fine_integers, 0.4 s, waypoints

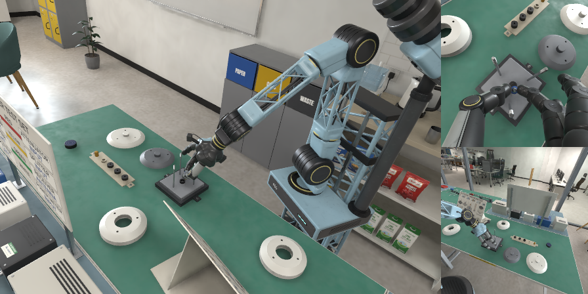R 584 -95 87, 46 -30 -84, -47 -88 6, 9, tips 0 -18 175, 30 94 176, 0 14 178, -30 94 177. Base. Camera 904 725 826, -39 -72 -57, -91 40 12
58414,-9466,8743,27644,-6596,7942,878,0,-1774,17507,3034,9410,17597,0,1434,17757,-3034,9442,17669,0,0,0

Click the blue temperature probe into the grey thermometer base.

59239,-9885,8515,27583,-6543,7893,0,0,572,16438,3034,9417,17590,0,-2065,15759,-3034,9434,17676,-2,0,2
